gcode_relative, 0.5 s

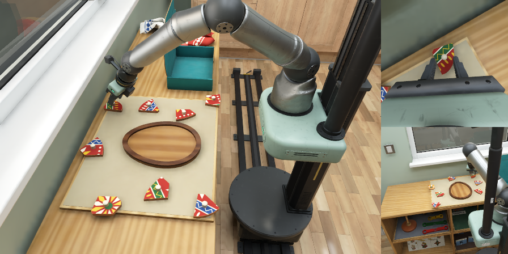R 700 11 61, 47 -22 -85, -42 -91 0, 40. Base. Camera 334 895 739, 6 -74 -67, -100 -9 0

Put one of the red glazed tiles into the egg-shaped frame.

G91 G1 X10.8 Y-5.4 Z-19.4
